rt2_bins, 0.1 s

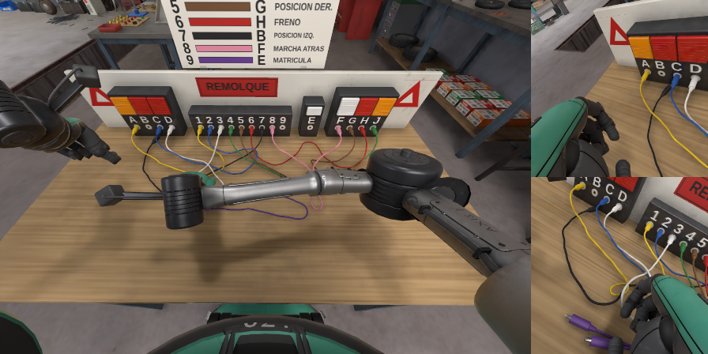R 361 187 40, -2 25 -97, 99 10 0, 13, tips 17 27 106, 17 67 107, 7 43 74, -10 40 66, -22 39 59. L 435 351 139, 19 -16 -97, -64 -77 0, 13, tips 17 -27 106, 18 -67 108, 6 -44 74, -10 -41 66, -22 -39 59. Base. Head 0 46. Camera 129 1 451, 61 0 -79, 0 -100 0

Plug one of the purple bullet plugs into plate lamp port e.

0 128 134 127 128 128 128 220 128 128 128 128 128 128 128 128 128 128 128 128 128 128 128 128 128 128 128 128 128 219 128 128 128 128 128 128 128 128 128 128 128 128 128 128 128 128 128 128 128 128
